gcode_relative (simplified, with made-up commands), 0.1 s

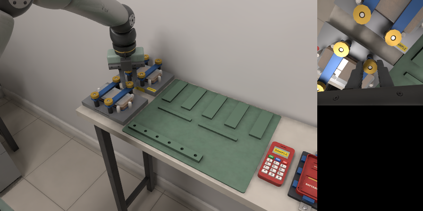R 616 20 919, 0 0 -100, 64 -76 0, 26. Base. Camera 98 -479 1439, 60 45 -66, 57 -82 -4

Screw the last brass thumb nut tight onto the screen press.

G91 G1 X0.0 Y0.0 Z0.0 A0.0 B-0.1 C-12.5 S0.1
